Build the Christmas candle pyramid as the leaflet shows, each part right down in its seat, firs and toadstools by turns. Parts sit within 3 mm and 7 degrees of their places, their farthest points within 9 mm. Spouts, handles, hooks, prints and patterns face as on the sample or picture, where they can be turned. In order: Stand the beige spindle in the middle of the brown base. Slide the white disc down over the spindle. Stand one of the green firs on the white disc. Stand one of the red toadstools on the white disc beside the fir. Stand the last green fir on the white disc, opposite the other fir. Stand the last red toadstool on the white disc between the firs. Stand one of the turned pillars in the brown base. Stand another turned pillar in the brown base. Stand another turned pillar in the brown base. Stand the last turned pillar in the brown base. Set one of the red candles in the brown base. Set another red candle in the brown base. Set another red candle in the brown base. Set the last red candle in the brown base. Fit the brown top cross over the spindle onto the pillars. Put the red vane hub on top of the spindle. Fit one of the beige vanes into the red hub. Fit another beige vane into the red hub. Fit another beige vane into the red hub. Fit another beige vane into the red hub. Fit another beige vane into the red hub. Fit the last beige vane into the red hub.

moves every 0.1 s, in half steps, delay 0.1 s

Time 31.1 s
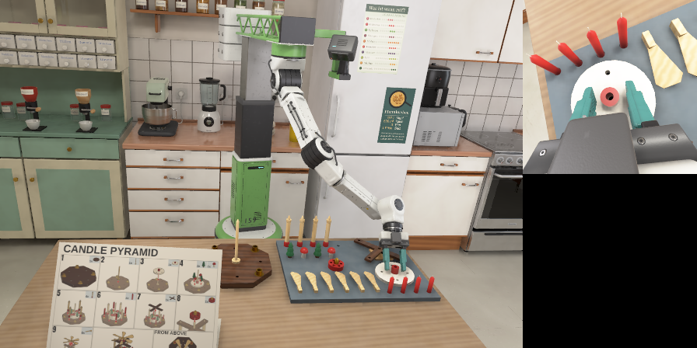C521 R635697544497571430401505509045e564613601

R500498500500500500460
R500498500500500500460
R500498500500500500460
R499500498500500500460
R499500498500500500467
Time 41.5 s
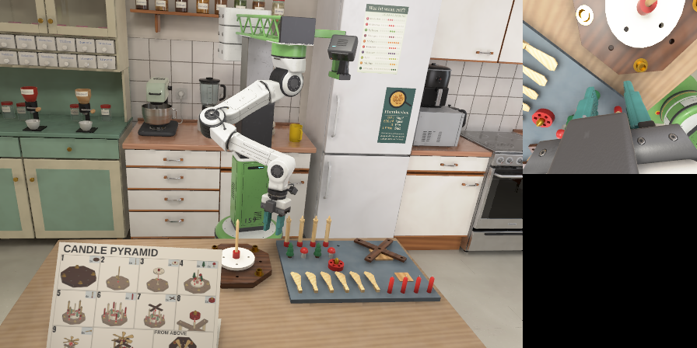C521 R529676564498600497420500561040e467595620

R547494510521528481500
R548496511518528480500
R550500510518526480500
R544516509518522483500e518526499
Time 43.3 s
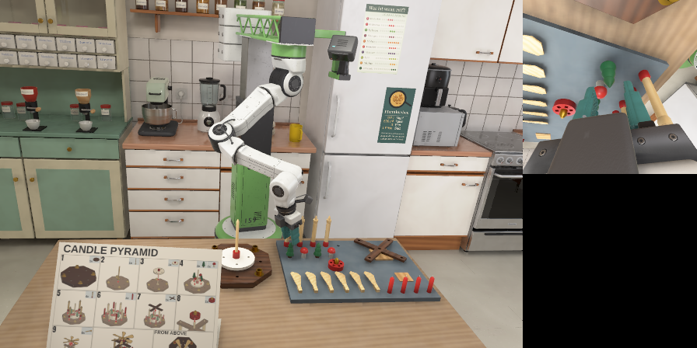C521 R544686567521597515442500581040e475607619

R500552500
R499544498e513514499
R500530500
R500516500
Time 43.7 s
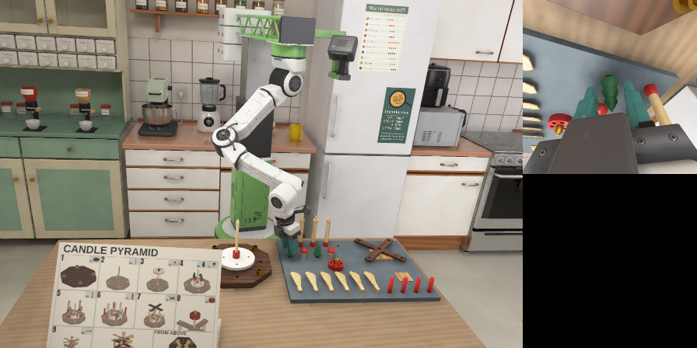C521 R544697567521597515442500581040e479612620

hold
hold
R500498500500500500460
hold
hold
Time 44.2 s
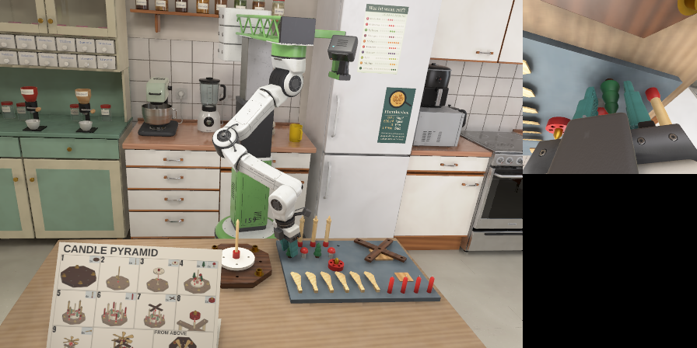C521 R544698567521597515442500581040e479612620

hold
hold
hold
R500498500
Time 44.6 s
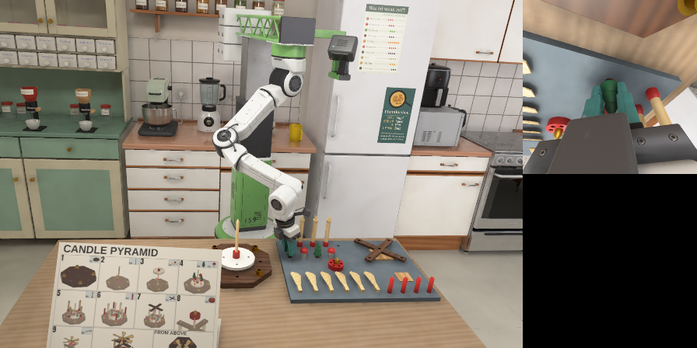C521 R544698567521597515442500581023e479612620

R500486500
R499472498
R494448494500498500500
R487428489500496500500e476462491
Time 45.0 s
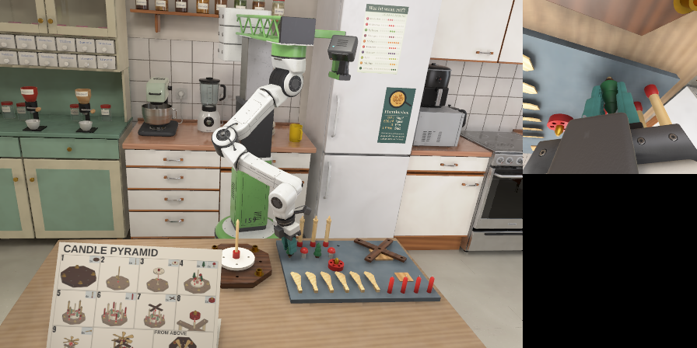C521 R544694567521597515442500581022e477610620

R468426472500492500500e477452484
R450438455500488500500e484452477
R435460441502484499500e493456472
R426478432502480499500e502462468
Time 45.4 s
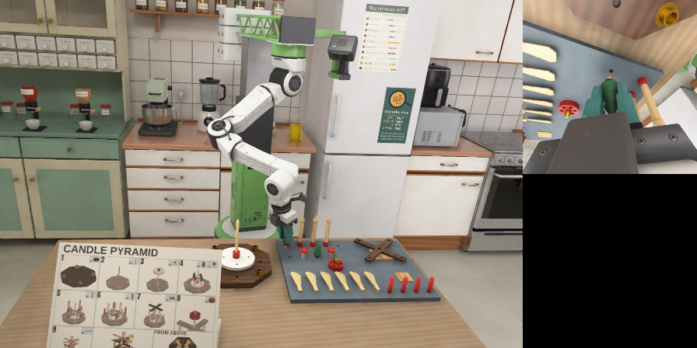C521 R538681561520597516438500578022e474602617

R418486430500480500500e509468467
R412488433498480501500e511470471
R408490442498480501500e512474472
R405492451500478500500e513476474
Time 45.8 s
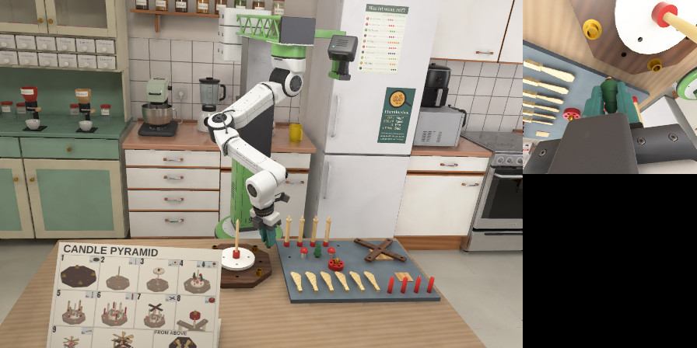C521 R521677547518596519427500568022e475595610

R399494469500478500500e504482486
R396498489498480501500e491486501
R402504522498484501500
R415512549501488502500
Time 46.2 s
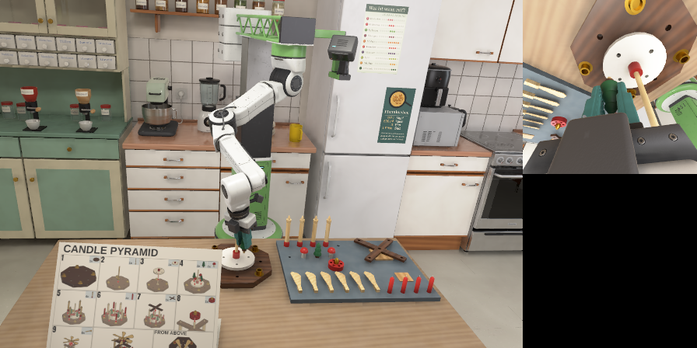C521 R497676540515597521416501555022e474591609

R440528556501492502500
R462540545500496500500
R479540528500498500500
R493530511
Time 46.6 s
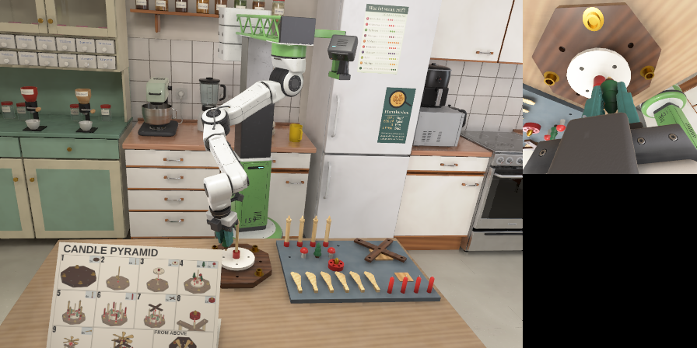C521 R485682551513597522414500551022e468595617

R499516503
hold
hold
hold
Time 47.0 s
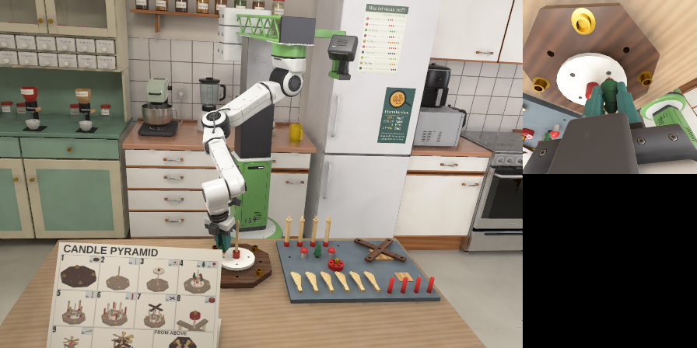C521 R484685551513597522414500550022e469596617

R497504499501500490500
R497508499502500483500
R496510500502500480500
R496510500502500480500
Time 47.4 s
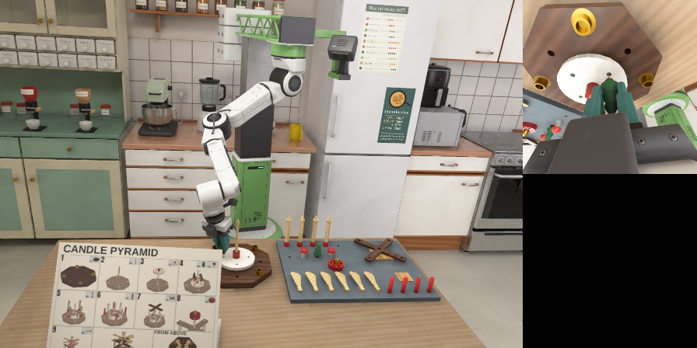C521 R484687551523595524414508550022e471598617

R497512499e512504488
R499514498500500496500
R499512498
R498510501
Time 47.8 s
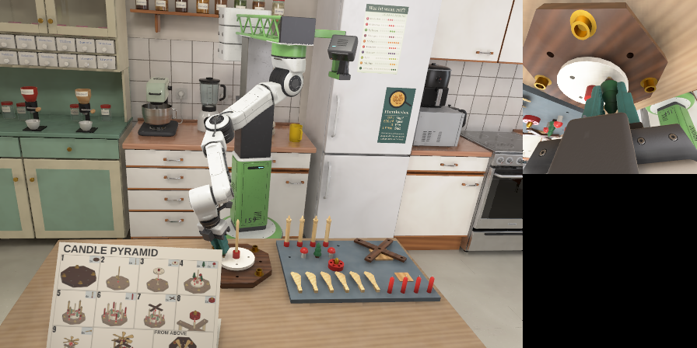C521 R483689551528593524415513550022e473598615

R498508501
R498508501
R500506500
hold
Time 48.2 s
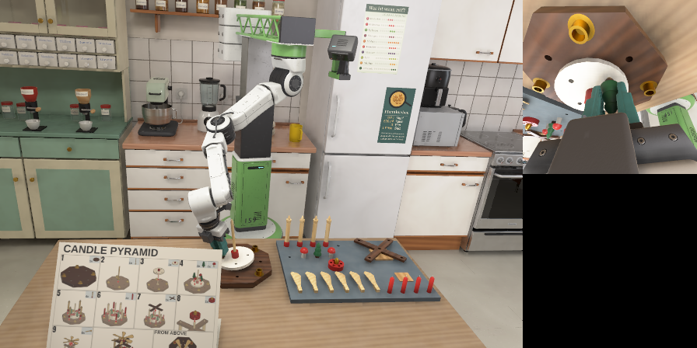C521 R483691551528593524415513550022e474599614

hold
R501508502
R501512502
R503514501
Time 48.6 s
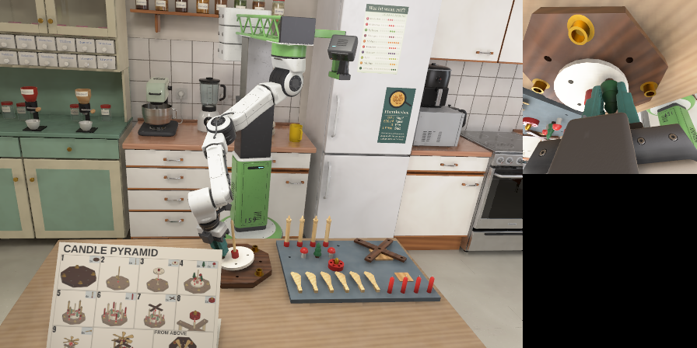C521 R483692551528593524415513550022e475600614

R503514501
hold
R503510501499500503500
R503506501499500510500
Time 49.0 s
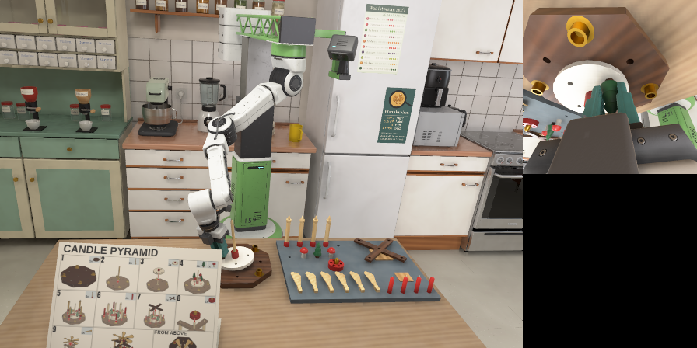C521 R483692551528593524415512550022e475600613

R505500501497500515500
R508494502498500520500
R508490502498500520500
R505492501498500513500
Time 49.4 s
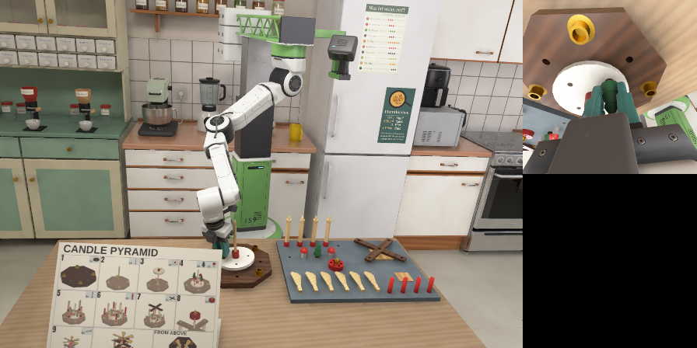C521 R484691551517596523414503550022e473599615

hold
hold
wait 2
R500500500500500500515
hold
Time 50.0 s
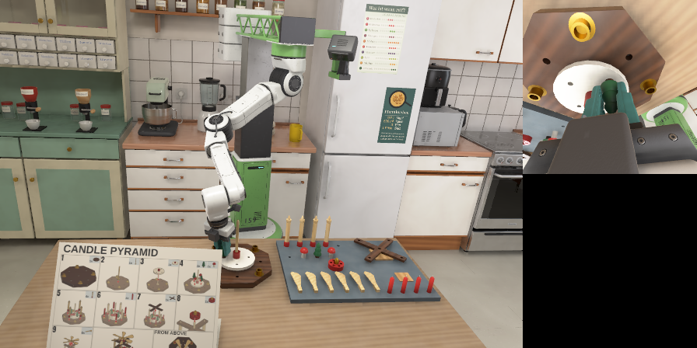C521 R484691551513597522414500550022e472598616

hold
hold
hold
hold
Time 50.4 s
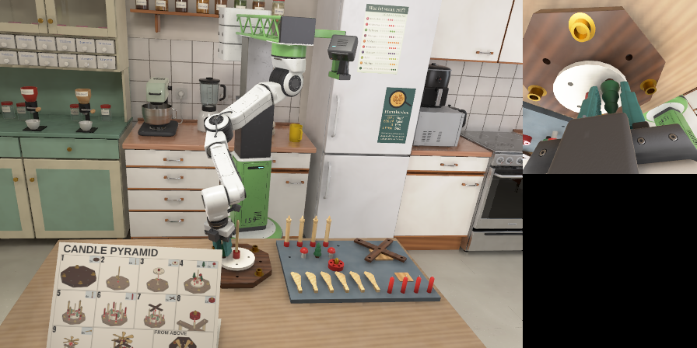C521 R484691551513597522414500550037e472599616

R501492502
R498480501e488484500
R498460501e480472502
R500434500
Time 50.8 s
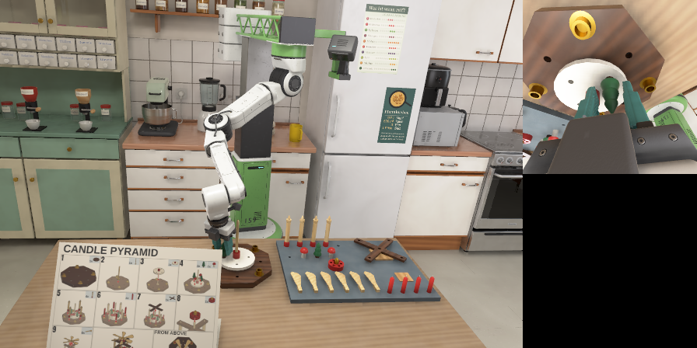C521 R484688551513597522414500550037e469595617

R506418494500500500504
R515418486
R532436472
R552462454502502499500e530480452
